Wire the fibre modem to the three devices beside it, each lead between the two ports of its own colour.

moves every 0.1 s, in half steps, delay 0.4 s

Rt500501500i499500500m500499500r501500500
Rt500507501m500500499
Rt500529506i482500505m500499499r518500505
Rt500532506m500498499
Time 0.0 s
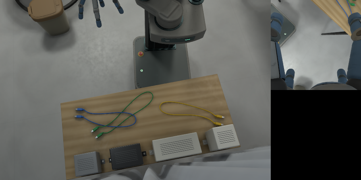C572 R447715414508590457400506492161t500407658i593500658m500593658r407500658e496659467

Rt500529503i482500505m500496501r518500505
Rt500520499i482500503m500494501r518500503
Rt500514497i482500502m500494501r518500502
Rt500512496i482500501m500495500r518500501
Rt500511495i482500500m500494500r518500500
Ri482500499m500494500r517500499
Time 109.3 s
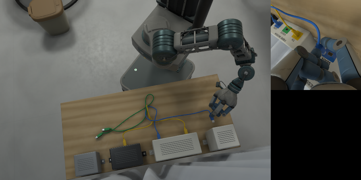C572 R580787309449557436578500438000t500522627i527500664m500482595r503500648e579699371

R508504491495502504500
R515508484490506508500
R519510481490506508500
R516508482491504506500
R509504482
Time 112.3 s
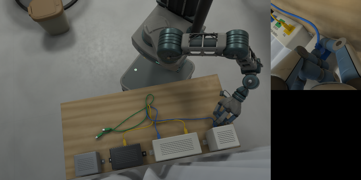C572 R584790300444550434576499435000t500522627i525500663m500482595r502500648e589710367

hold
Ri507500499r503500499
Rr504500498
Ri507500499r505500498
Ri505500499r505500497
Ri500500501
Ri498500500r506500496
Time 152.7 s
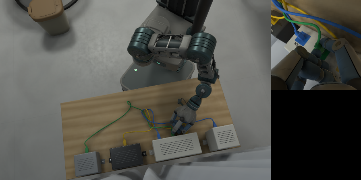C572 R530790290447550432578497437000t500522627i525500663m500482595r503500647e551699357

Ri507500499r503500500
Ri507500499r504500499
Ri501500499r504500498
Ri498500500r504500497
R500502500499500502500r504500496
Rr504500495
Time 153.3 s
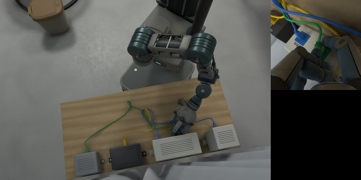C572 R530790289447550432578497437000t500522627i532500663m500482595r503500648e551699357

Ri499500500r503500496
Rr503500495
Rr504500496
hold
Rr505500498
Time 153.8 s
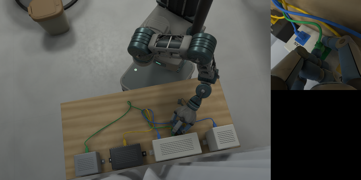C572 R530790289447550431578497437000t500522627i531500663m500482595r503500646e551699357

R497500505
R491498513r505500499
R487498520
R485500524r506500498
R490502520i499500499
R494502513r505500496
R496502507r503500496
Rr500500498
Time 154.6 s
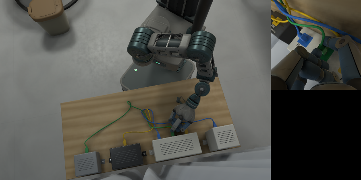C572 R529790292447550431578497438000t500522627i531500663m500482595r504500648e551698359

Rr498500498
hold
Ri501500501r500500499
Ri502500499r502500500
Ri501500498r502500500
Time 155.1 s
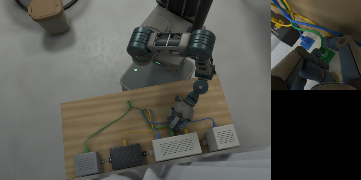C572 R527790295447550431578497437000t500522627i530500662m500482595r503500648e551698361

Ri484500495
Ri486500496
Ri487500497r502500499
Ri487500496r504500498
Ri487500495r506500496
Ri486500495r508500494
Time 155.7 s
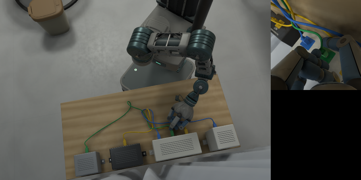C572 R527790295447550432578497437000t500522627i526500660m500482595r502500648e551698360

Ri486500495r510500493
Rr512500491
Ri486500494r513500490
Ri485500494r513500489
hold
Rr513500489
Ri484500493
R502502497
R503502492
R504502486
R505502482
R507502478
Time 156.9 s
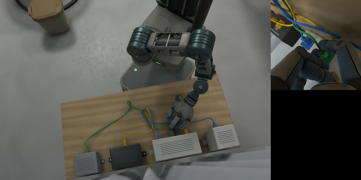C572 R527790295446550432578497437000t500522627i521500660m500482595r502500648e551698361

R510502478
R511502476
R509502475r500500501
R512502477
R517498478r500500503
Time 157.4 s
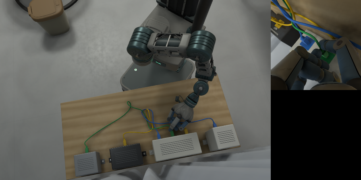C572 R527791293446550432577498437000t500522627i521500660m500482595r504500646e551699359

R519498479r501500502
hold
R514502478r500500502
hold
hold
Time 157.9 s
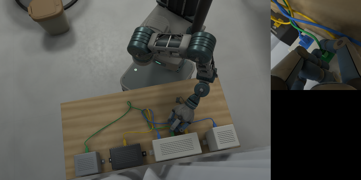C572 R528790292445550433577499436000t500522627i522500660m500482595r504500646e551699358

R510502485
R505502492
R502500497
R498500499r500500499
R498500499
Rr501500498
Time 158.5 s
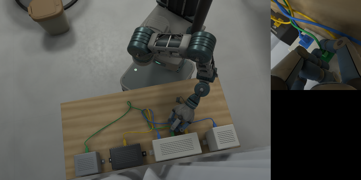C572 R528790292446550432577499437000t500522627i522500660m500482595r504500647e551699358

Rr503500498
Rr504500498
Rr506500498
Ri507500499r507500497
Rr508500497
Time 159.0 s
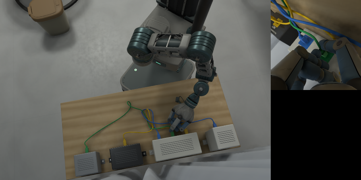C572 R528791293447550432578498438000t500522627i520500660m500482595r502500647e551698359

Ri507500499
Ri508500500
Ri510500501
Rr505500495
Rr503500496
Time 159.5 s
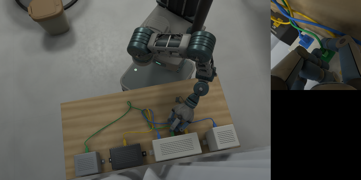C572 R528790292447549431578497437000t500522627i527500660m500482595r505500647e551698359

Ri502500500r501500497
Rr501500497
Rr501500497
hold
Rr501500499
Ri501500498r501500500
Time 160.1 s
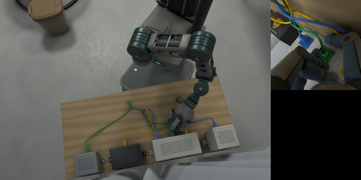C572 R528790292447550432578497437000t500522627i537500660m500482595r504500646e551698359

R502498504r501500501
R516490527e501494524
R530478550i501500499
R526462560i501500499
R514448556
R502440552
R497438546
R496460528
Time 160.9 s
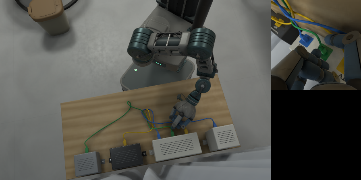C572 R530789296447550431578497437000t500522627i538500658m500482595r503500647e551697363

R496484509
hold
hold
hold
R499474513t500476520i494500500m500530554r468500510
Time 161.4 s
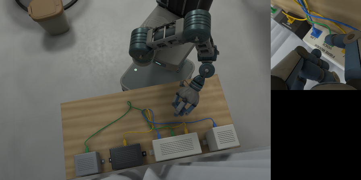C572 R532775309447550431578497438000t500522627i538500657m500482595r503500647e546685373

R495448526t500443529i506500500m500558562r453500510
R494434532t500432525i519500500m500572559r451500508
R494436532t500443509i531500500m500580541r453500502
R495436530t500450502i537500500m500559509r457500500
R495440530t500457500i539500500m500549501r457500499
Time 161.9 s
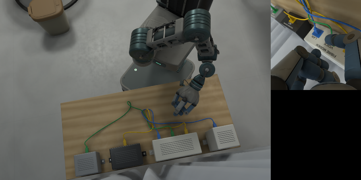C572 R532773310447550432578497437000t500517633i537500657m500481599r497500650e545684374

R495462518t500471499i525500500m500530500r473500499e483474508
Rt500484498i516500498m500520498r483500498
R500500500t500494499r493500499
hold
Ri502500500
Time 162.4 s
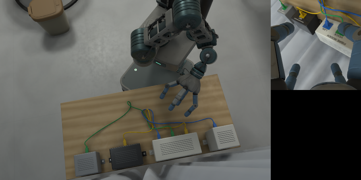C572 R531757318447550431578497438132t500423659i577500659m500574659r424500659e534672380

hold
hold
hold
hold
hold
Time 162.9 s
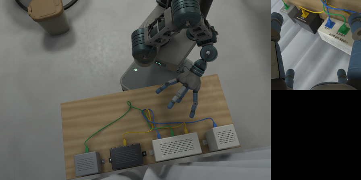C572 R530755319447550431578497437161t500406657i593500657m500594657r406500657e534671380

hold
hold
hold
hold
hold
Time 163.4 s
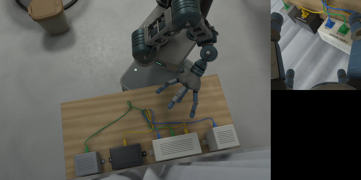C572 R530755319447550431578497437161t500406657i594500658m500594657r406500657e534671380

done
